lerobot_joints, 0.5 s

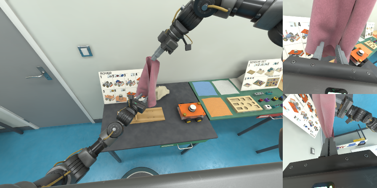R joints 112 30 -100 86 -57 33 75, 600 -110 1335, 5 57 -82, -100 9 0, 2. L joints 17 6 -49 96 8 -27 15, 577 -63 1061, 80 -56 -20, -57 -82 0, 36. Torso joints 937. Base. Head -5 50. Camera 127 -7 1629, 64 -6 -77, -9 -100 0
{"right_j1.pos": 112.0, "right_j2.pos": 30.4, "right_j3.pos": -100.3, "right_j4.pos": 86.5, "right_j5.pos": -56.6, "right_j6.pos": 32.8, "right_j7.pos": 75.1, "right_grip.pos": 2, "left_j1.pos": 16.7, "left_j2.pos": 6.2, "left_j3.pos": -48.6, "left_j4.pos": 95.6, "left_j5.pos": 8.5, "left_j6.pos": -26.6, "left_j7.pos": 14.9, "left_grip.pos": 32, "t1.pos": 937.3, "forward.pos": 0.0, "left.pos": 0.0, "turn_left.pos": 0.0, "pan.pos": -5.0, "tilt.pos": 50.0}

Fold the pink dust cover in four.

{"right_j1.pos": 112.0, "right_j2.pos": 30.4, "right_j3.pos": -100.3, "right_j4.pos": 86.5, "right_j5.pos": -56.6, "right_j6.pos": 32.9, "right_j7.pos": 75.0, "right_grip.pos": 0, "left_j1.pos": 16.7, "left_j2.pos": 6.1, "left_j3.pos": -48.6, "left_j4.pos": 95.5, "left_j5.pos": 8.5, "left_j6.pos": -26.6, "left_j7.pos": 14.9, "left_grip.pos": 32, "t1.pos": 937.3, "forward.pos": -0.1, "left.pos": 0.0, "turn_left.pos": 0.0, "pan.pos": -5.0, "tilt.pos": 50.0}
